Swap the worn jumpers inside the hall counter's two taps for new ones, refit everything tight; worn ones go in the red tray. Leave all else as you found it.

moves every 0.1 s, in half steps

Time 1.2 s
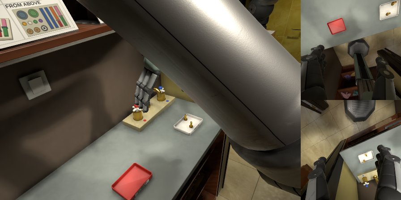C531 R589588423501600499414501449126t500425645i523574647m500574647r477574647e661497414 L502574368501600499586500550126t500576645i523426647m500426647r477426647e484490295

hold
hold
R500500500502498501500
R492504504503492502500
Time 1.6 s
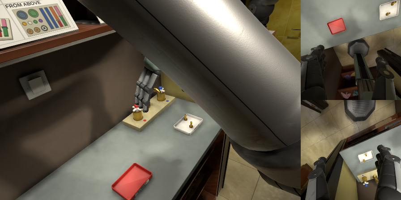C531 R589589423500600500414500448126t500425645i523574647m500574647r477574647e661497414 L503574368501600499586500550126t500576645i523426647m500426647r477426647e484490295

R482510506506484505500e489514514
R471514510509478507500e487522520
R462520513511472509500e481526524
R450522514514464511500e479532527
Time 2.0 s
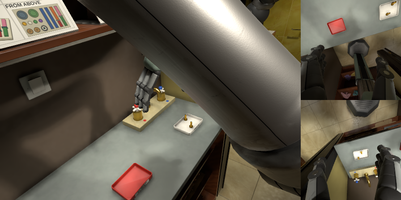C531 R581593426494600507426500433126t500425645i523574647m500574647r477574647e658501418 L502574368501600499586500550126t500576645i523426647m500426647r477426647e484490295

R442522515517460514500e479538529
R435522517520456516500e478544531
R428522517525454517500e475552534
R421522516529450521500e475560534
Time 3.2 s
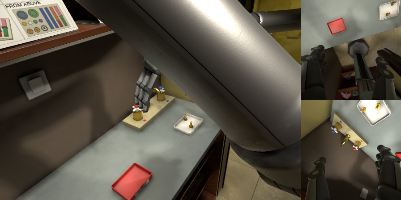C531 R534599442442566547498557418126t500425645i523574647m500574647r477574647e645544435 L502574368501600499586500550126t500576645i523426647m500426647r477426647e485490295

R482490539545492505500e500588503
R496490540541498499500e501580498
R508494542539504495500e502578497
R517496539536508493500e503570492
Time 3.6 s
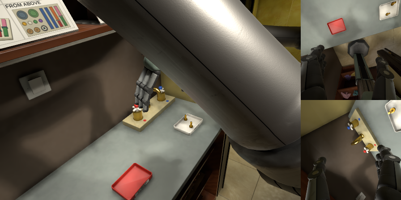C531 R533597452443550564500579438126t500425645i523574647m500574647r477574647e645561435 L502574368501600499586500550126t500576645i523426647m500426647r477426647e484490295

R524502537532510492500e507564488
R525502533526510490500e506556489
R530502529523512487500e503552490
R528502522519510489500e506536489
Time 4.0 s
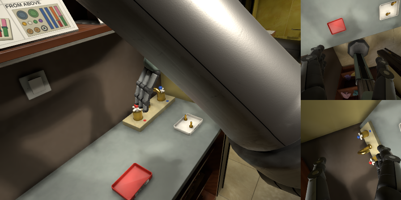C531 R539598460452542577503589454126t500425645i523574647m500574647r477574647e646575433 L502574368501600499586500550126t500576645i523426647m500426647r477426647e485490295

R525502517513508490500e506526492
R520502511509506492500e502518494
R512500504505504497500e501506496
hold
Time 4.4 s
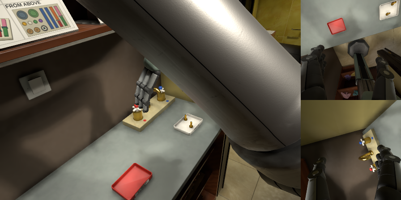C531 R542598463457539581506591459126t500425645i523574647m500574647r477574647e647580431 L502574368501600499586500550126t500576645i523426647m500426647r477426647e484490295

hold
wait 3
R504496495
R505494494
hold
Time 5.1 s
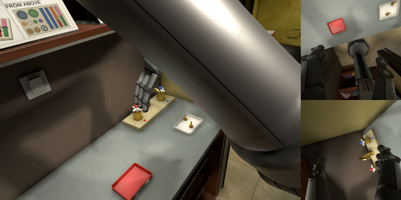C531 R542598463457539581506591459126t500425645i523574647m500574647r477574647e647580431 L502574368501600499586500550126t500576645i523426647m500426647r477426647e485490295

hold
hold
R500496497
R495494493
R487490487e485520496
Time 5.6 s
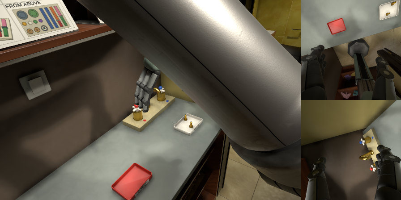C531 R541597462457539581505591459126t500425645i523574647m500574647r477574647e646581431 L502574368501600499586500550126t500576645i523426647m500426647r477426647e485490295

R480486484499498502500e482530491
R475484480499496502500e478534485
R474482482499496502500e475542477
R477482484496498502500e471552472
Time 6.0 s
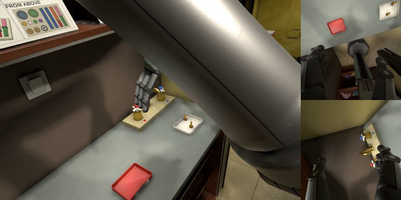C531 R535594459454540580506590458126t500425645i523574647m500574647r477574647e641591427 L502574368501600499586500550126t500576645i523426647m500426647r477426647e484490295

R484484488492500501500e467564464
R495492496489502501500e469564455
R511504506486504499500e473564450
R526518515482508496500e475568445
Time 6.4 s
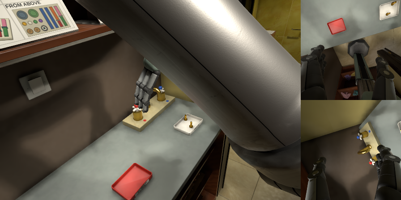C531 R535595459456548576505586449126t500425645i523574647m500574647r477574647e633607415 L502574368501600499586500550126t500576645i523426647m500426647r477426647e484490295

R539536521479510494500e481564437
R551556523478510493500e485560435
R561570523475510490500e489554433
R568580518473510489500e491548431
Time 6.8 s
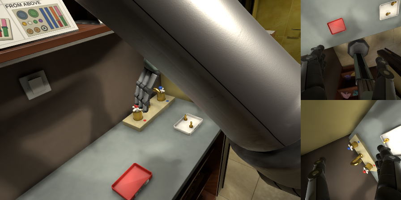C531 R547609465465565568506574433126t500425645i523574647m500574647r477574647e628621399 L502574368501600499586499550126t500576645i523426647m500426647r477426647e484490295

R568584508475508490500e494540437
R567584502476506489500e498534442
R559576496477506490500e499526450
R546560493482504494500e499516463
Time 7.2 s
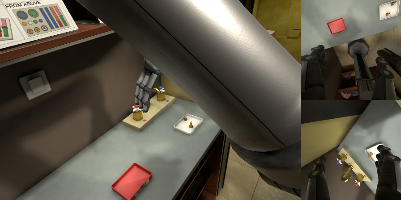C531 R560627465473578556507560420126t500425645i523574647m500574647r477574647e627629385 L502574368501600499586500550126t500576645i523426647m500426647r477426647e485490295

R532540495488502496500e500510477
R518520496494502498500e502504491
R507504498498502499500
hold
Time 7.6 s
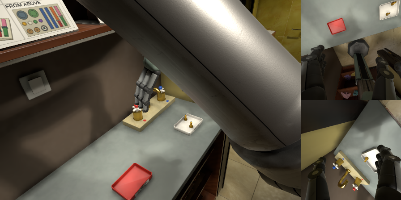C531 R563631464475581553508556418126t500425645i523574647m500574647r477574647e627631381 L502574368501600499586500550126t500576645i523426647m500426647r477426647e484490295

R501498498
hold
hold
L502500501502500501500
L500506510503502502500
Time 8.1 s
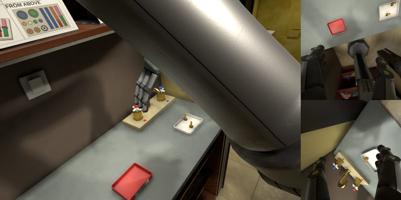C531 R563631464475581553507556418126t500425645i523574647m500574647r477574647e627631381 L502574369500600500586500550126t500576645i523426647m500426647r477426647e484490295

L499512520506502505500e494510521
L499516530508502506500e489516527
L500520538511504509500e488518531
L501524547515506510500e485522534
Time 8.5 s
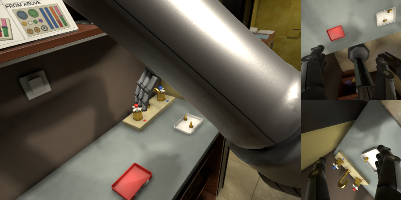C531 R563631464475581553507556418126t500425645i523574647m500574647r477574647e627631381 L501579376495600507588501548126t500576645i523426647m500426647r477426647e483493300

L503528554517506511500e483528540
L504530562520506511500e482534545
L510532571524504509500e480540548
L514532575527504508500e478546547
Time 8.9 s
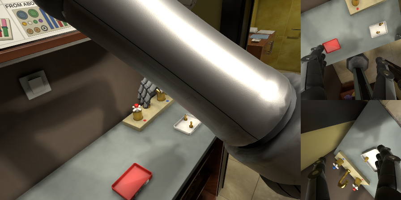C531 R563631464475581553507556418126t500425645i523574647m500574647r477574647e627631381 L503586392489597523589500545126t500576645i523426647m500426647r477426647e479500309

L518532578531504506500e477554548
L522528579533500506500e477560545
L525522581536498503500e478566547
L526518580537498501500e481570544
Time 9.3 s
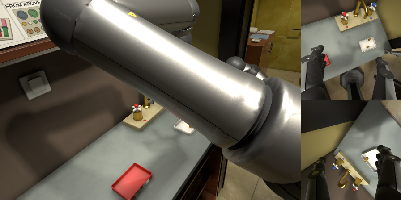C531 R563631464475581553507556418126t500425645i523574647m500574647r477574647e627631381 L507592410486588545590492544126t500576645i523426647m500426647r477426647e474513319

L526514577538494500500e482572539
L525510571541490497500e483582538
L522504566542488495500e485584532
L517500556541484494500e489584527
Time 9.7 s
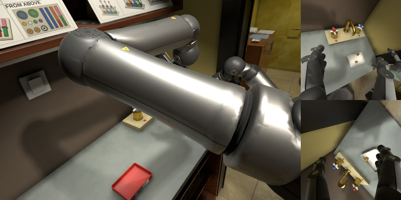C531 R563631464475581553507556418126t500425645i523574647m500574647r477574647e627631381 L512594427483571568585476546126t500576645i523426647m500426647r477426647e471529328

L511498547539482493500e491590524
L503496538536480493500e494590518
L494494531535478492500e495582509
L489492524533476490500e498580506
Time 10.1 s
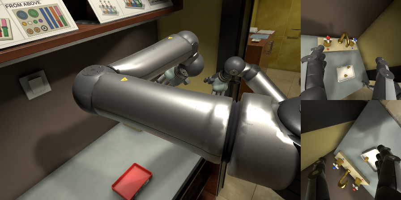C531 R563631464475581553507556418126t500425645i523574647m500574647r477574647e627631381 L511593435475553581575458551126t500576645i523426647m500426647r477426647e470547332

L482492514530474491500e500576503
L481496505526474493500e505570504
L478498498524476496500e504564498
L477498494521478496500e505554491
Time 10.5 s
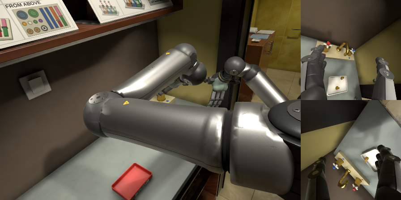C531 R563631464475581553507556418126t500425645i523574647m500574647r477574647e627631381 L505592437461539584563445555126t500576645i523426647m500426647r477426647e470562332

L476498491517480495500e505548491
L482498491514482496500e505536497
L485500490511484499500e504526498
L489498491508488499500
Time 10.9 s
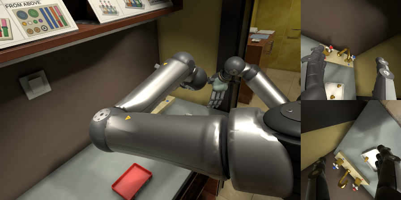C531 R563631464475581553507556418126t500425645i523574647m500574647r477574647e627631381 L500592435452533581554438557126t500576645i523426647m500426647r477426647e472572331

L495498493
L501496496503498500500
hold
L502498497
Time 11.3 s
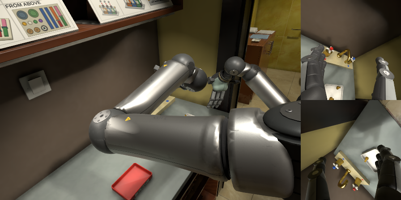C531 R563631464475581553507556418126t500425645i523574647m500574647r477574647e627631381 L500592435450531581552436557126t500576645i523426647m500426647r477426647e471573330

hold
hold
L506494499
L512492502501500496500
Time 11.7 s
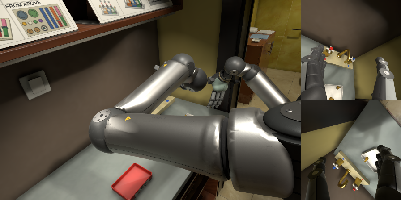C531 R563631464475581553507556418126t500425645i523574647m500574647r477574647e627631381 L500592435451532581552436557126t500576645i523426647m500426647r477426647e471572330

L521490509506498489500
L532486518511496483500e519530518
L541480522513496477500e527542521
L543478524514494470500e534548525
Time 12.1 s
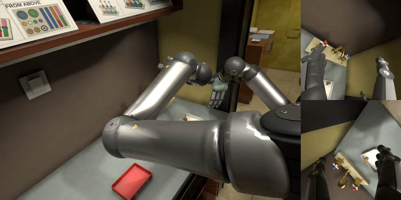C531 R563631464475581553507556418126t500425645i523574647m500574647r477574647e627631381 L506589440453533582540425553126t500576645i523426647m500426647r477426647e476581334

L541474525517490462500e541552525
L533478523518486455500e545558523
L522486520517482450500e555562518
L508496516515478446500e563566514
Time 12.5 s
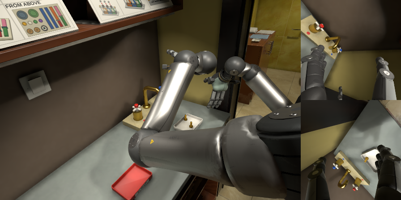C531 R563631464475581553507556418126t500425645i523574647m500574647r477574647e627631381 L512586446456539581504411545126t500576645i523426647m500426647r477426647e489596339

L491512508509474443500e568568508
L476532499506470441500e572568499
L466552491502468440500e570562492
L462570483498466442500
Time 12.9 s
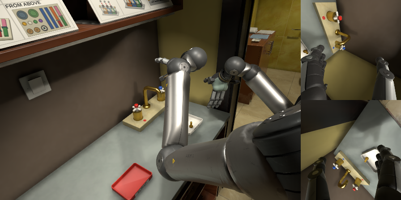C531 R563631464475581553507556418126t500425645i523574647m500574647r477574647e627631381 L506596445460557572454420538126t500576645i523426647m500426647r477426647e506612339

L461584475493466444500
L468588470491468450500
L476588466491472457500
L482580465490476464500
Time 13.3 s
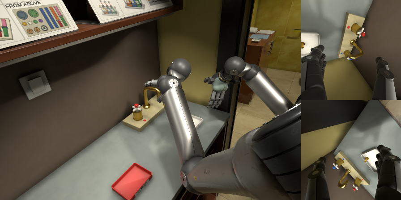C531 R563631464475581553507556418126t500425645i523574647m500574647r477574647e627631381 L500613440469573560423443529126t500576645i523426647m500426647r477426647e522622335

L488566467491482473500
L495546478494488482500
L498526486496494489500
hold
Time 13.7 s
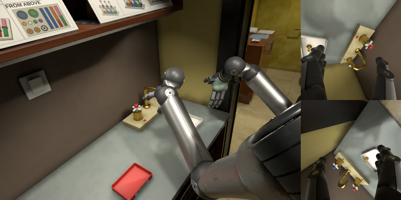C531 R563631464475581553507556418126t500425645i523574647m500574647r477574647e627631381 L499625434476581553412458524126t500576645i523426647m500426647r477426647e529626333

hold
hold
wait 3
L501496496
hold
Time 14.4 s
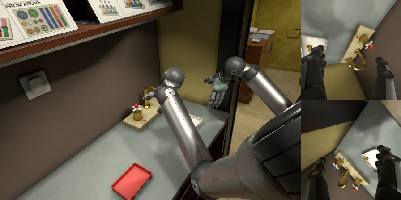C531 R563631464475581553507556418126t500425645i523574647m500574647r477574647e627631381 L499625434476581553413458524126t500576645i523426647m500426647r477426647e530626333

hold
hold
B501499501
B508496507
R501498498 B519490516
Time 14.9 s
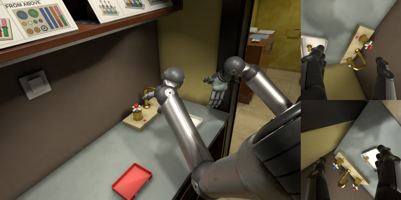C531 R562630465475581553508557418126t500425645i523574647m500574647r477574647e626631382 L498624434475581553412458523126t500576645i523426647m500426647r477426647e529626334

B531485526
B540480534
B546477538
B550476541
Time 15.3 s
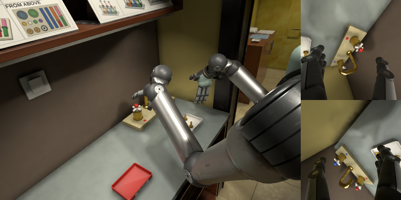C531 R545631479470581550516556419126t500425645i523574647m500574647r477574647e617631403 L483625442470581550411458515126t500576645i523426647m500426647r477426647e525625345

B549477541
B545479538
B537482532
B528486524
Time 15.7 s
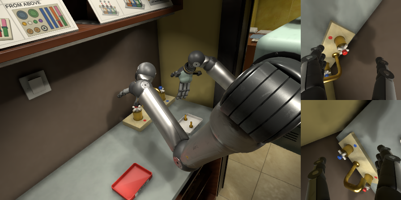C531 R523631493464581546525556421126t500425645i523574647m500574647r477574647e603631425 L466625450465581547409458505126t500576645i523426647m500426647r477426647e519626357

B517491515
hold
hold
B500500500
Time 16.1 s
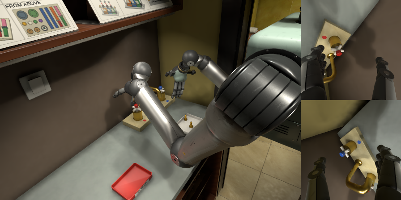C531 R518631495463581546527556422126t500425645i523574647m500574647r477574647e600631429 L462625450463581546409458502126t500576645i523426647m500426647r477426647e518626360

Li500497499r500497499
Li500489495r500489495
Li500483491r500483491
Li500485492r500485492
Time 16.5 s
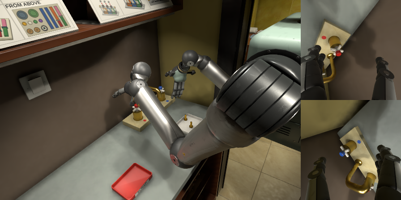C531 R517631496463581545527556422126t500425645i523574647m500574647r477574647e599631430 L462625451463581546409458502126t500576645i523416642m500426647r477416642e517626360

Li500484489r500484489
Li500487490r500487490
Li500490492r500490492
hold
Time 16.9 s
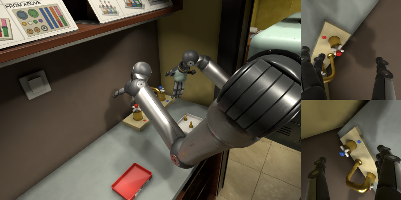C531 R517631495463581546527556422126t500425645i523574647m500574647r477574647e599631430 L462625450463581546409458502126t500576645i523400631m500426647r477400631e517626360

hold
Ri500503499r500503499
Ri500512495r500512495
Ri500518491r500518491
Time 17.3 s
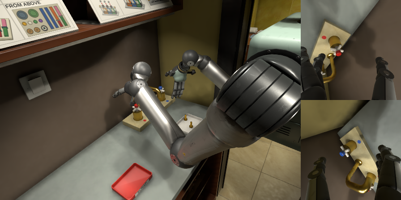C531 R517631495463581546527556422126t500425645i523578645m500574647r477578645e599631430 L462625450463581546409458502126t500576645i523397629m500426647r477397629e517626360

Ri500518490r500518490
Ri500518487r500518487
hold
Ri500507494r500507494
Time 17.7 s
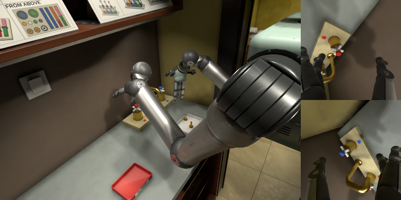C531 R517631495463581546527556422126t500424645i523599632m500574647r477599632e599631430 L462625450463581546409458502126t500576645i523397629m500426647r477397629e517626360

Ri500503497r500503497
Rt500501500 Lt500499500m500501500
R492498509492500493500t500504500m500496500 L502504506492500493500t500496500m500504500
R476498521483500485500t500507500m500493500 L505510516481500485500t500493500m500508500
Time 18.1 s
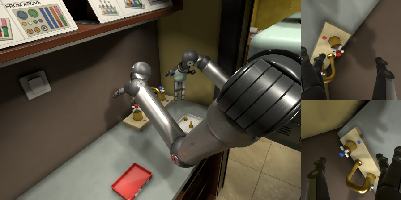C531 R517631496464583544528554421126t500426645i523602629m500573647r477602629e597630430 L462625451465583544409460503126t500574645i523397629m500428647r477397629e517625362

R460498533473500478500t500510500m500490500 L506516531472498476500t500491500m500509500
R452500539467500473500t500511500m500490500 L506520538464498472500t500490500m500510500
R450500536465500471500t500509500m500490500 L509520538463500471500t500491500m500510500
R451500535465500471500t500507499m500489499 L511518534463500471500t500492500m500511500
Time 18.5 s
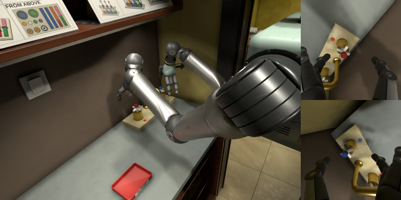C531 R507632504482596522536528411105t500438646i523602629m500560647r477602629e576614439 L464630458483596521402480510105t500563646i523397629m500440647r477397629e515611378

R457504530469500473500t500506499m500489499 L513516530468500474500t500494500m500511500
R467508526475498477500t500506500m500489500e466394571 L509514526473500478500t500494499m500511499
R478508517479500483500t500507500m500490500e476410554 L508510517479498483500t500493499m500511500
R493504508t500508500m500489500e489450529 L504504505490498493500t500493499m500511500
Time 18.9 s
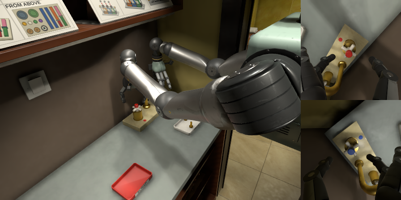C531 R499633510500600501539502408085t500444645i523602629m500547646r477602629e567592453 L466634464500600499401500511084t500555645i523397629m500454646r477397629e508594388

R500500497t500509500m500489500e499486508 Lt500492499m500511500
Rt500509500m500488500 Lt500491500m500512500
Rt500509500m500490500 Lt500491500m500506500
Rt500509500m500495500 Lt500491500m500505500
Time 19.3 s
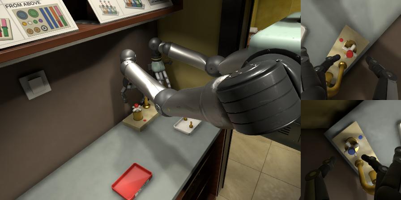C531 R499634510500600501539501408062t500454645i523602629m500533646r477602629e567591454 L466634464500600498401501511063t500547645i523397629m500466647r477397629e507594388

Rt500508500m500497500 Lt500491500m500504500
Rt500509500m500498500 Lt500490500
Rt500510500 Lt500490500
Rt500507499i500499501m500488498r500499501 Lt500493499i500502502m500513497r500502502
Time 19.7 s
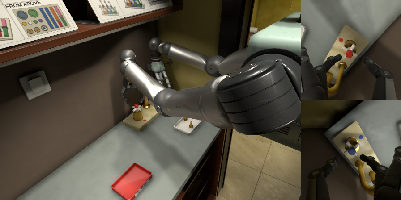C531 R499634510500600501539501408050t500463645i523602629m500530646r477602629e567591454 L466634464500600498401500511049t500536645i523397629m500469647r477397629e507594388

Rt500501499i500501500m500499500r500501500 Lt500499500i500501500m500501500r500501500
R506500495t500502500m500499501 L503500498t500498500m500501500
R512504496500498497500t500505500m500499501 L508504497502502499500t500496500i500499499m500501501r500499499
R515510496t500505500m500496500 L510510497m500504500
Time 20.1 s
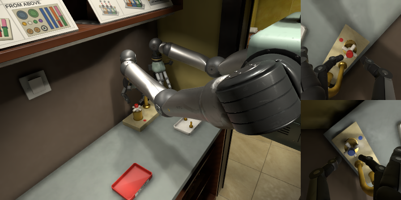C531 R500634510500600501540501408042t500467645i523602630m500527647r477602630e567592453 L466635464501600499401501512041t500533645i523398629m500474646r477398629e508594388

R512516496500500497500t500505500m500495500 L508518497502502499500t500495500
R509522496t500505500i500501499m500495500r500501499 L505524496t500496500m500504500
R505522496t500505500m500495500 L502524496t500496500m500504500
R500518497t500505500m500495500 L500516497t500496500m500504500
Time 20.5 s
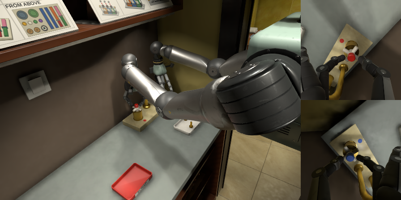C531 R501639510502600501540501408030t500473645i523601631m500521647r477601631e569594453 L467640464501600499401501513031t500528645i523397629m500479646r477397629e508596387

Rt500505500m500495500 L500506497t500496500m500504500
Rt500505500m500495500 Lt500496500m500504500
Rt500505500m500495500 Lt500496500m500504500
Rt500505500m500498500 Lt500496500m500504500
